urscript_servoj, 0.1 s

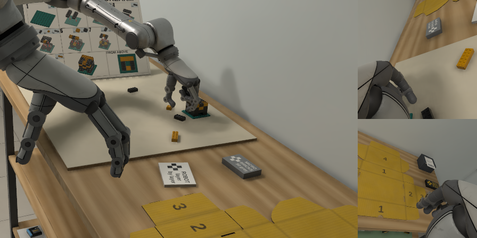R joints 62 110 -49 117 -86 61 -148, 492 -400 280, 0 0 -100, 100 0 0, 104, tips 9 -10 133, 25 112 135, 7 113 135, -11 113 131. L joints 49 81 -63 107 79 -37 9, 645 396 42, 2 -1 -100, -85 53 -2, 24, tips 15 -23 122, 17 -79 124, 7 -47 80, -11 -44 72. Torso joints 669. Base. Camera 619 -997 598, 2 92 -39, 100 2 8
servoj([1.0740, 1.9201, -0.8494, 2.0492, -1.5026, 1.0580, -2.5816]) # right
rq_move(0) # right
set_thumb([0.009, -0.010, 0.133]) # right
set_index([0.025, 0.112, 0.135]) # right
set_middle([0.007, 0.113, 0.135]) # right
set_ring([-0.011, 0.113, 0.131]) # right
servoj([0.8565, 1.4077, -1.0922, 1.8646, 1.3716, -0.6407, 0.1515]) # left
rq_move(196) # left
set_thumb([0.015, -0.023, 0.122]) # left
set_index([0.017, -0.079, 0.124]) # left
set_middle([0.007, -0.047, 0.080]) # left
set_ring([-0.011, -0.044, 0.072]) # left
set_torso([0.669])
set_base([0.000, 0.000, 0.0000])

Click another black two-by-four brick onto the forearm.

servoj([1.0741, 1.9193, -0.8493, 2.0486, -1.5030, 1.0587, -2.5815]) # right
servoj([0.8527, 1.4019, -1.0938, 1.8608, 1.3636, -0.6380, 0.1562]) # left
rq_move(197) # left
set_index([0.017, -0.078, 0.123]) # left
set_middle([0.006, -0.047, 0.080]) # left
set_base([0.000, 0.000, -0.0006])
